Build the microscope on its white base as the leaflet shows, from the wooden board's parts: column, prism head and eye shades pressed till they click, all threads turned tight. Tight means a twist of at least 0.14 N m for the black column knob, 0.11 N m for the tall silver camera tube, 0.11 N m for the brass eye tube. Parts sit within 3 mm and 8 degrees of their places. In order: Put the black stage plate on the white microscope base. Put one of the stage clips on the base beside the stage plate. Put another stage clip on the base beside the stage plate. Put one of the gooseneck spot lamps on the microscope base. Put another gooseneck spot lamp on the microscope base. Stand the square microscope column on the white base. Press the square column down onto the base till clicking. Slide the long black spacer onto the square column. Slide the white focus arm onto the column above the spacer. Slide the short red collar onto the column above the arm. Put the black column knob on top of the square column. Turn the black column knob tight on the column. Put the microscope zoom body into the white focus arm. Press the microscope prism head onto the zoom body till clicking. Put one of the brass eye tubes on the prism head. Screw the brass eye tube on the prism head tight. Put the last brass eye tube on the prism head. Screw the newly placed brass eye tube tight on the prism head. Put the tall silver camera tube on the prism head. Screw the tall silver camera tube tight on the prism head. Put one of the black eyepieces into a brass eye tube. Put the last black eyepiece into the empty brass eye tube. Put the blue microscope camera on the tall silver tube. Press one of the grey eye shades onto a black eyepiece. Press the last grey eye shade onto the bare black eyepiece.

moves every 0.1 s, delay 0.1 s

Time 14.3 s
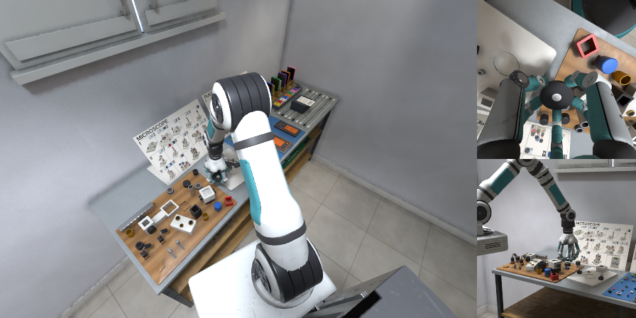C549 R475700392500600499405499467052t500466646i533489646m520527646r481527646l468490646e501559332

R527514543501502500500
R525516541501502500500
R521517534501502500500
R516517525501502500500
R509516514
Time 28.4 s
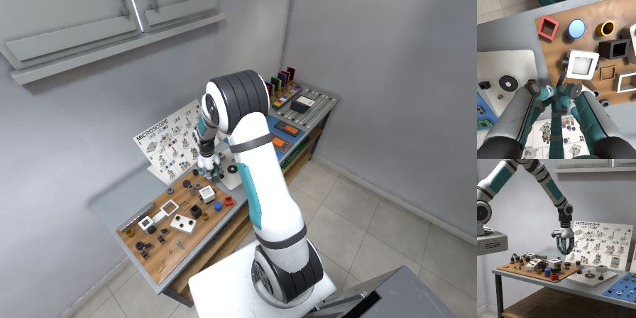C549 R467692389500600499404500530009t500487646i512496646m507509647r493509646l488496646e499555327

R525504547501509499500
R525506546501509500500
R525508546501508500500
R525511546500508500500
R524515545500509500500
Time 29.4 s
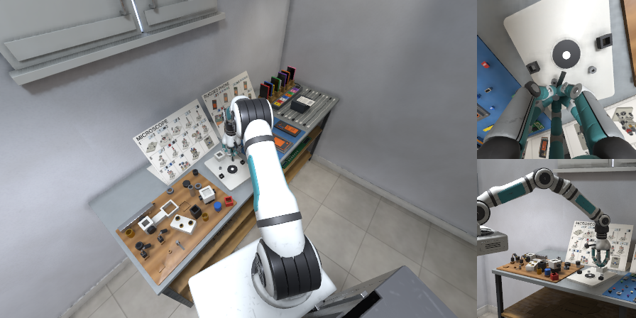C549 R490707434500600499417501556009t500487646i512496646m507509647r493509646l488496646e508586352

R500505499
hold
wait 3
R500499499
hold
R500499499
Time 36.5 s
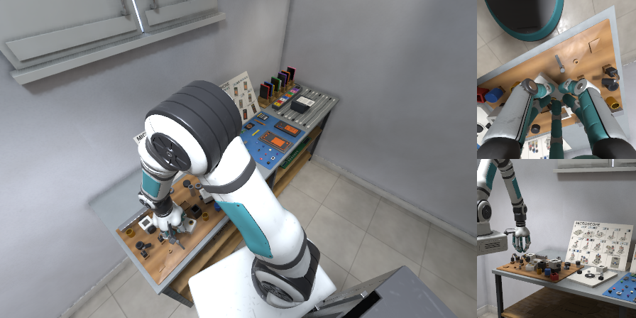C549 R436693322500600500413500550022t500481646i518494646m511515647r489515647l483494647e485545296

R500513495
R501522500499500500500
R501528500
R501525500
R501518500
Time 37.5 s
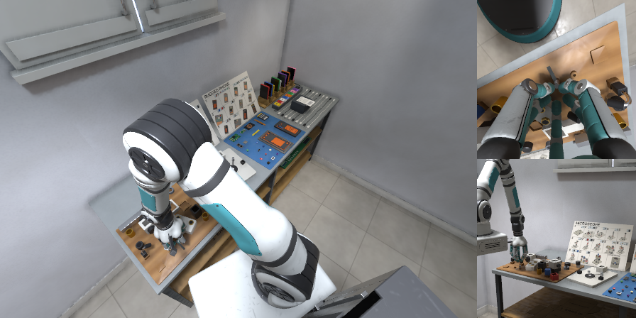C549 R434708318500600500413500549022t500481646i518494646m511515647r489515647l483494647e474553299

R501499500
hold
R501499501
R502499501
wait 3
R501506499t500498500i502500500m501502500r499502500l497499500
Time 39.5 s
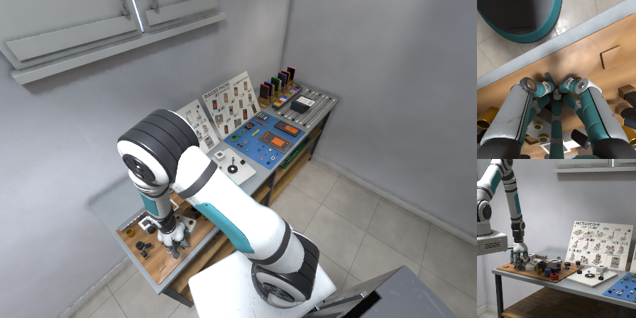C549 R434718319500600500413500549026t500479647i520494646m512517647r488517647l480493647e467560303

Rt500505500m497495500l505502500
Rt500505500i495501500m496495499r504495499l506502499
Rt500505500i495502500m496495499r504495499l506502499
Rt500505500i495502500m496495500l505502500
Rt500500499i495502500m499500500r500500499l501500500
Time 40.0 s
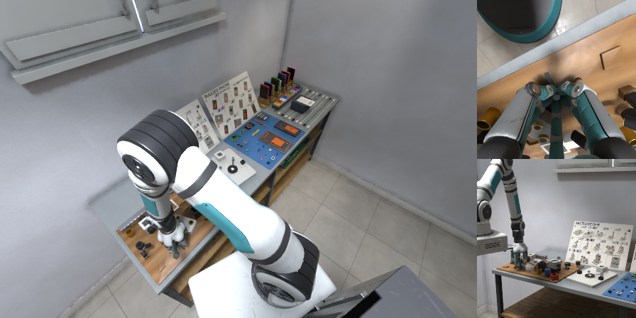C549 R434719318500600500413500549011t500487647i513496647m508511648r492511647l487496647e467560302

Rt500503498i495501497m497496497r503495497l505501497
Rt500507495i490503493m493490492r507490493l511503493
Rt500511494i486504490m490486489r510486490l516505490
R501498500i486505490
R501493500i486505491
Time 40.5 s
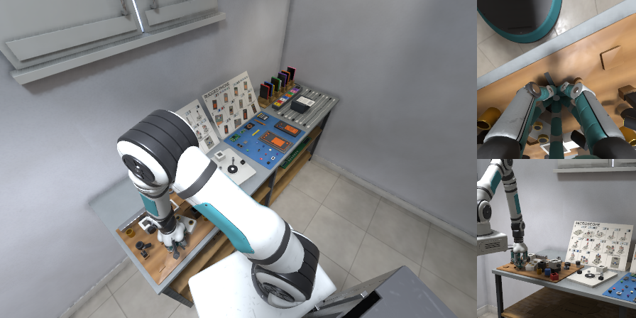C549 R434719318500600500413500549009t500487646i512496646m507510646r493510646l488496646e467560302

R501487500m491488491r509488491
R502482501500499500500
R503478504500498500500
R506473512500496500500
R510470522500495500500
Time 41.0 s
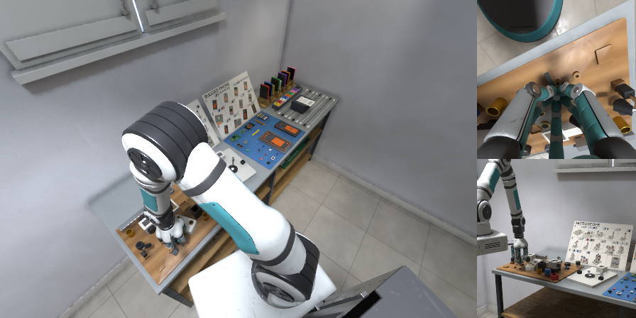C549 R435710320500600500412500547009t500487646i512496646m507510646r493510646l488496646e472556301

R514471533500494500500
R517475540500494499500
R518480544500494499500
R518483546500493500500
R519486546501493500500
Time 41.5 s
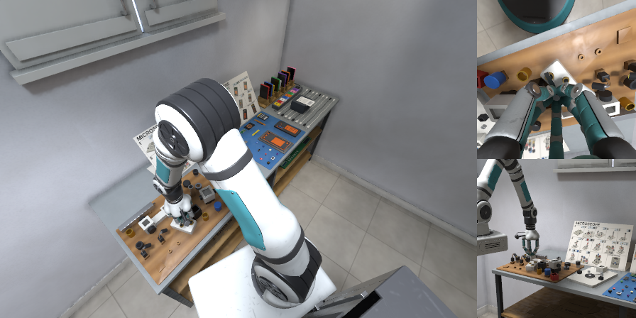C549 R443696342500600499407500536009t500488646i512496646m507510646r493510646l488496646e486548307

R519489547501494500500l515506490
R520491547500494500500
R520493547500494500500
R520495547501493499500
R520497548501493499500
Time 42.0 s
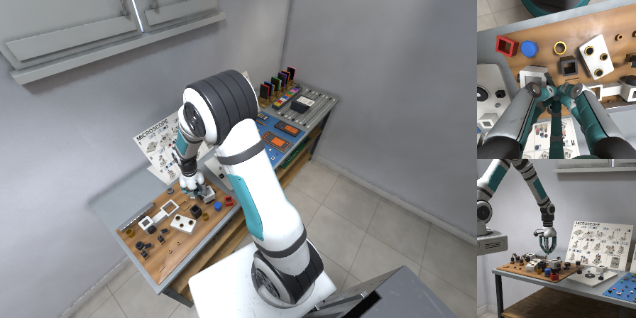C549 R453692368500600499403500524009t500488646i512496646m507510646r493510646l488496646e493551317

R520498548501494500500
R519500548501494500500
R519502547500493500500
R519504547500493500500
R520507547501494500500
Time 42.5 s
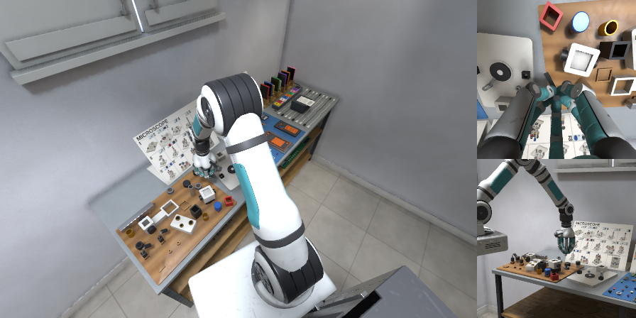C549 R462693391500600499401500513009t500488646i512496646m507510646r493510646l488496646e496557327

R520510547501494500500
R519514545501494500500
R517519542501494500500
R514524533501494500500
R510527523501495500500
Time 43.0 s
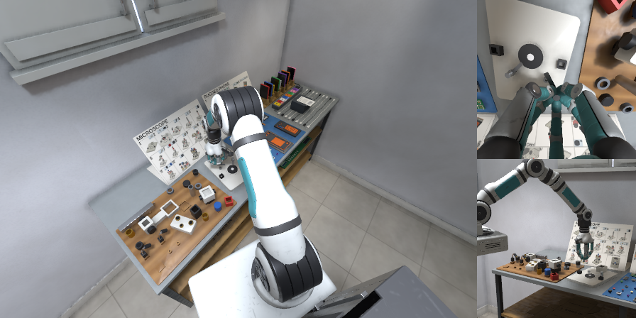C549 R472701415500600499400500501009t500488646i512496646m507510646r493510646l488496646e499570341

R505524511501497500500
R502518503
R501509500501499500500
hold
R500499499
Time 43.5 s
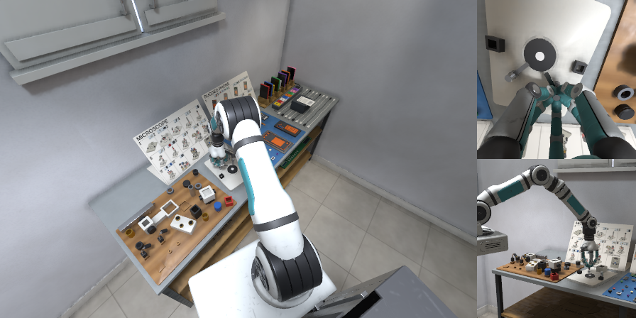C549 R474711420500600500400500497009t500488646i512496646m507510646r493510646l488496646e499580347

hold
hold
hold
hold
hold
R501499499
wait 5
R500500499499500499500
R500502499499500498500t499509495i487505492m490488490l515507489
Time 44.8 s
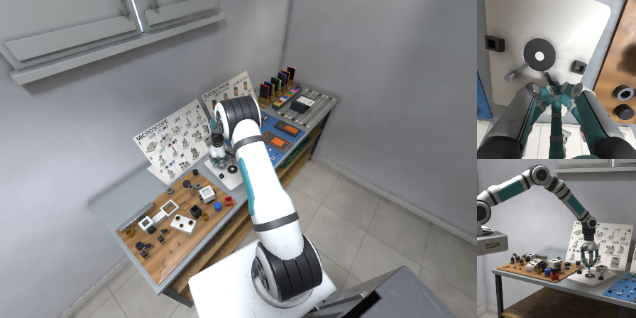C549 R474711420501600500400501497009t500488646i512496646m507510646r493510646l488496646e499580347

R500504500498501497500
R500504500498501497500
R500504500499500497500
R501504499499500498500
R500503499499500499500
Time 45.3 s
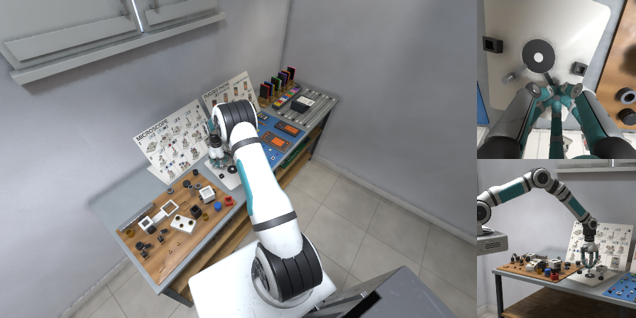C549 R473713420506600497400506497009t500488646i512496646m507510646r493510646l488497646e497584349

R500504499
R501505499
R501499499
hold
hold
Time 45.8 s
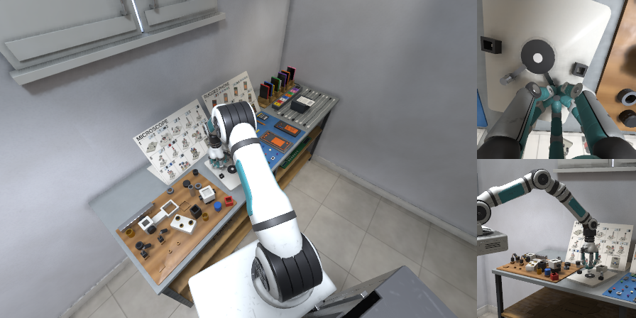C549 R473714420506600496400506497009t500488646i512496646m507510646r493510646l488497646e497585349

hold
hold
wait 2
R501499500500501499500
R502499500
R502500500
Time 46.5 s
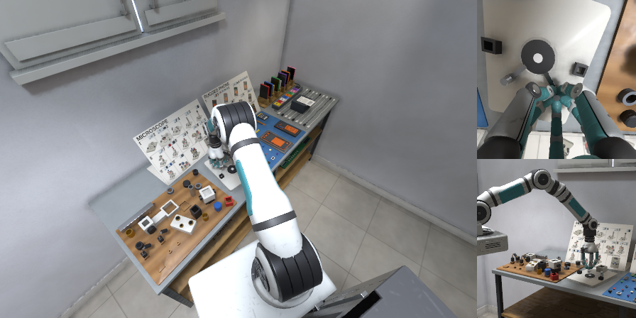C549 R473714420507600496400507498009t500488646i512496646m507510646r493510646l488497646e497585349

R502502500500501500500
R501504499
R501506499
R501505499
R501504499
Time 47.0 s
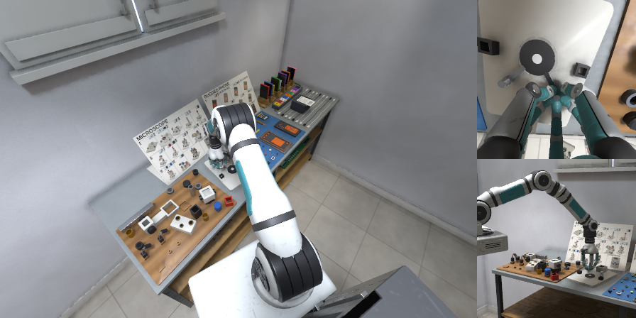C549 R474716420507600496400507499009t500488646i512496646m507510646r493510646l488497646e497587350

R501503499
hold
R501499499t499509496m490488491r509488492l515506491
hold
hold
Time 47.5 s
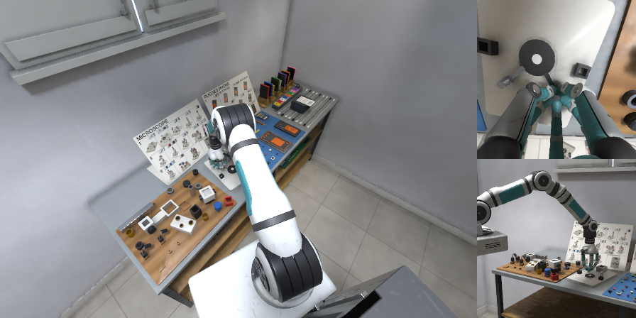C549 R473716420507600496400507499009t500488646i512496646m507510646r493510646l488497646e497587350

hold
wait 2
R501500499t500505497i492503496m494493495r505493496l509503495
R501501499t500501500i499500500m499499500r501499500l501500500
Rt500499500i501500500m500501500r500501500l499500500
Rm500501500r500501500
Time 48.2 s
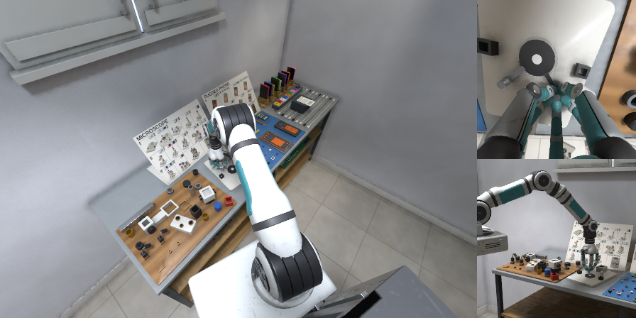C549 R474716420507600496400507499011t500487647i513496647m508511647r492511647l488496647e496587350

Rt500499499i501500499m500501499r500501499l499500499
Rm501501499r499501499
Rt500495499i504499499m503503499r497503499l496499499
Rt500493500i506498500m505505500r495506500l493498500
Rm503504501r496504501l494498501
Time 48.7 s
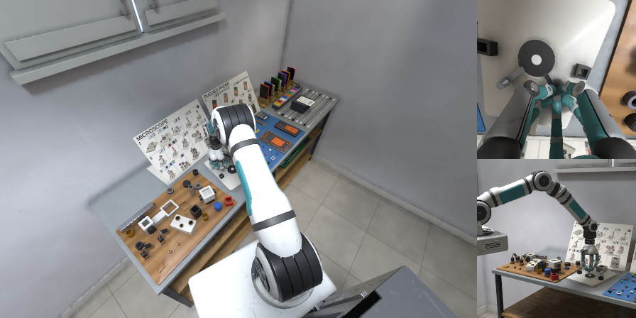C549 R474717420507600496400507499017t500483646i515495646m510513646r491513646l485496645e497588350

R501497500
R501491500
R501484499
R501481499l500499500
R501483499
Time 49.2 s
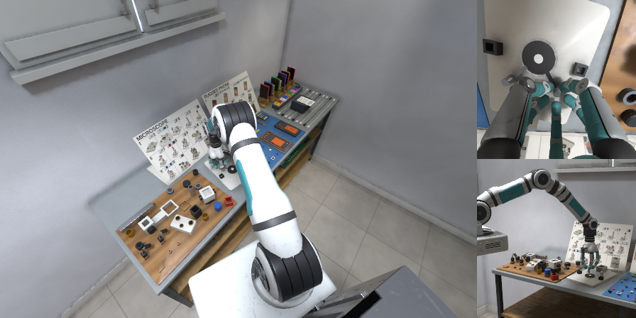C549 R474713420507600496400507499026t500479646i520494646m512517647r487517647l480494646e497585349

R501490500
hold
hold
hold
Rt500500501i501500501m500501500r500501500l499500500
Rt500490504i513495505m506508503r495508503l486496505
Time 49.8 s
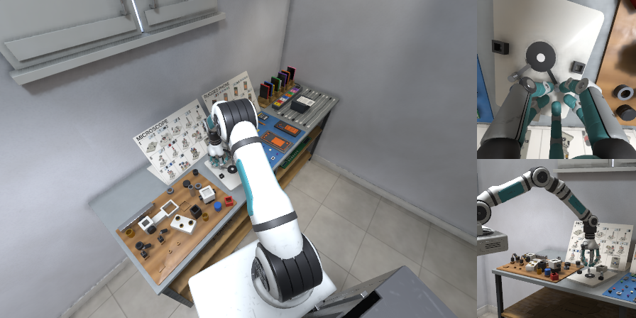C549 R474709420507600496400507499026t500479646i520494646m512517647r487517647l480493646e497583348

Rt500468507i544486506m519526506r481526506l456486506
R500499499t500446503i575476493m532544503r468544503l425476493
Rt500446497i574476482m534546497r466547497l427476482
Rt500462493i548484480m524533493
Rr488517494
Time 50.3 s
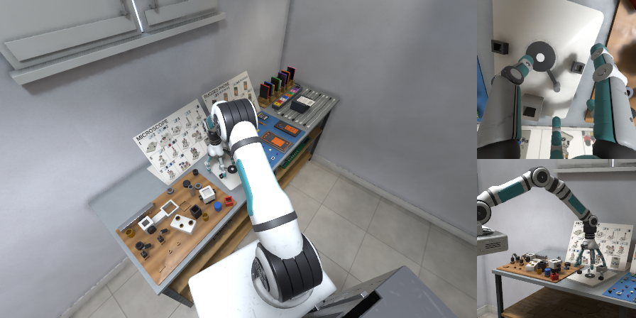C549 R474709420507600496400507499139t500421651i596469642m545562651r455562651l405469642e497583348

Ri507497494m505507497l488496491
Ri506498495
Rl495498495
R501498499t500506500i507498493m499498500r501499500
R500494497t500510500m496495500r503496500
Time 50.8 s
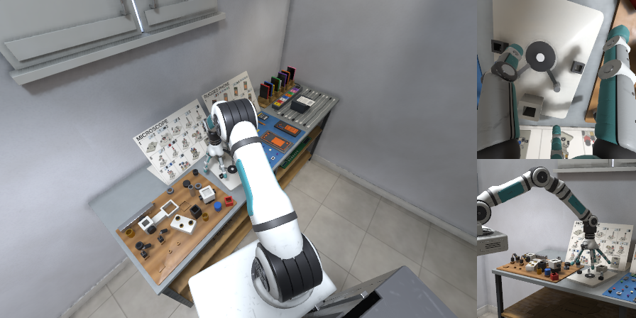C549 R474709420507600496400507499158t500410647i607465634m553573646r447573647l388464630e497583348

R498488495501501501500t500512500m495493500r505493500
R495483489501503501500t500510500m494492500r506492500
R491481483502504501500t500507500m494492500r506492500
R486481476502505502500t500505500m494491500r506492500
R483481470503505502500t500504500m493491500r506491500
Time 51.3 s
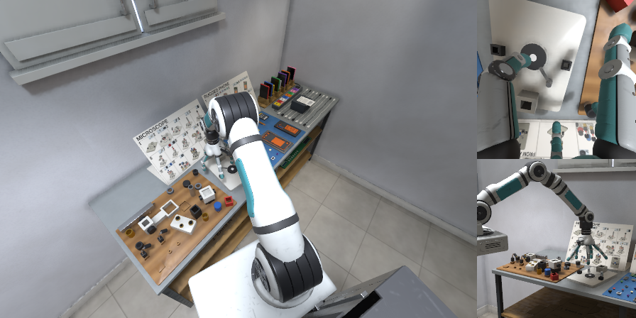C549 R470702414506600498400506503135t500426647i608465633m545562647r455562647l387463629e497576344

R482483467503505502500t500504500m493491500r506491500
R481484466503506502500t500506500m493491500r506491500
R481486465502506502500t500507500m493491500r507491500
R480487465502506502500t500507500m493490500r507491500
R480488465503506502500t500507500m493490500r507491500
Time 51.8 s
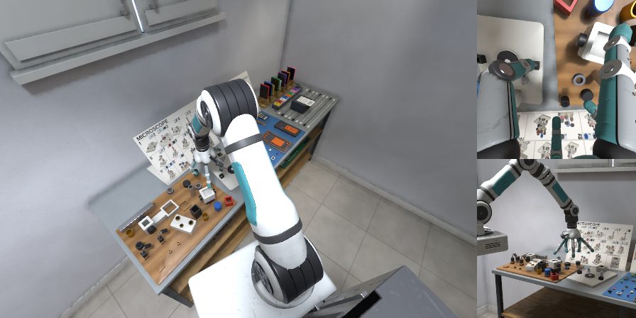C549 R460694397502600503401502514107t500435647i608465633m534548647r465549647l387463629e494562332

R480488465503505502500t500508500m493490500r507491500
R481489465503505502500t500508500m493491500r507491500
R481490465503506501500t500508500m493491500r507490500
R480490465503506501500t500509500m493490500r507490500
R480490465502506502500t500510500m493490500r507490500
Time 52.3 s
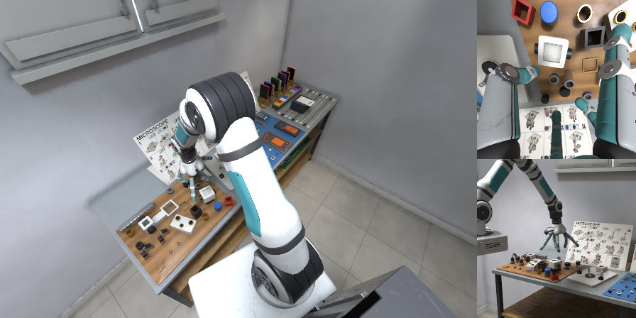C549 R447688376500599510404498526073t500448647i608465633m523533647r476533647l387463629e491551316

R480491465503505502500t500511500m493490500r507490500
R480492464503505501500t500511500m493490500r507490500
R480492464503506501500t500511500m497495500r504495500
R480492464503506501500t500511500m497496500r504495500
R480493464503506501500t500511500
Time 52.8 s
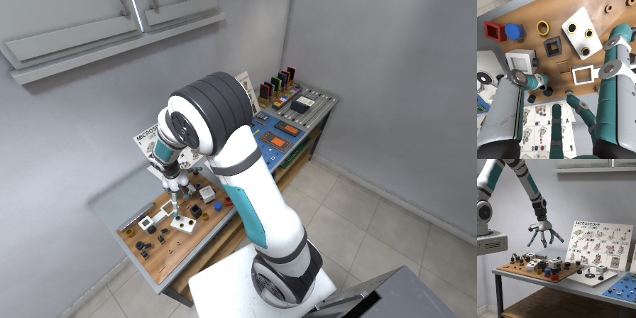C549 R437684360500599516407494535045t500464647i608465633m516522647r484523647l387463629e489547306

R480493464503506501500t500504499m499498499r501498499
R480494464503505501500t500504498i503499497m497496498r503496498l501501502
R480494465503505501500t500502500i504499496m500499500r500499500l500501500
R480494465503506501500t500504500m500501500
R480495464503506501500t500503501
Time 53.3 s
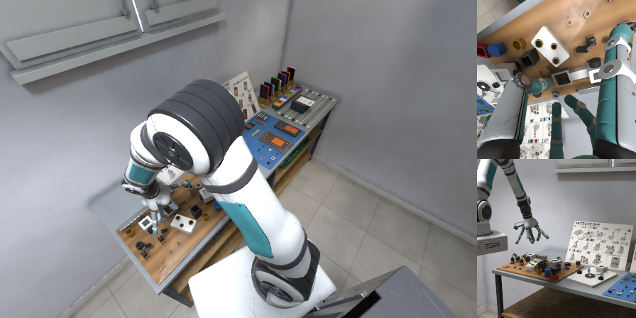C549 R425681341500597522411490544034t500472646i608465633m514519646r486519646l388464630e486544296

R479496463503506501500t500502499m499499499r501498499l500499500
R480496464503506501500t500501500m501500500r500500499l500499500
R479497464503505501500r500501500
R480498464503505500500m501501501
R480500464503506500500
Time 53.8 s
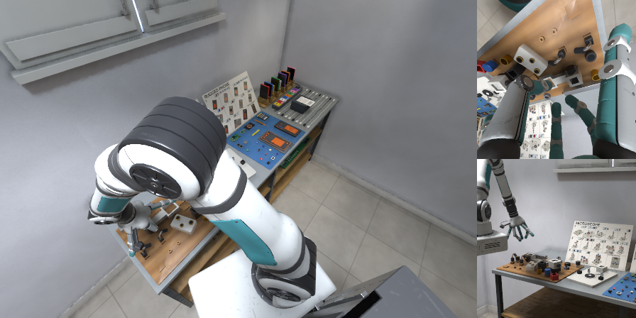C549 R413680321502596529416486553033t500475646i608465633m514519646r486519646l388463629e481545287

R481501466503506501500
R483503471503504501500
R487506477502503500500
R492509485501503500500
R496511491l499500500
